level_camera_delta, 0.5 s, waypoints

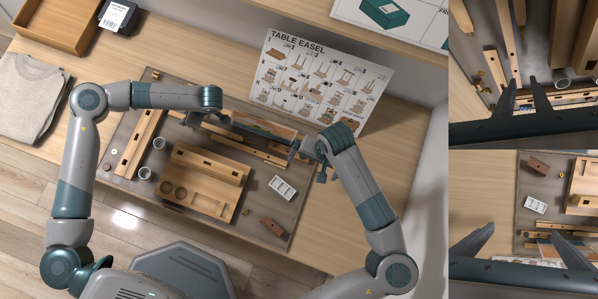R 264 1219 303, -1 100 -1, -90 0 43, 128. L -138 1374 517, -38 92 13, -33 -1 -94, 31. Camera 1455, 0 96 28, 100 0 0

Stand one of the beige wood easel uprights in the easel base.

R506501503501500499500 L527516507501504501500
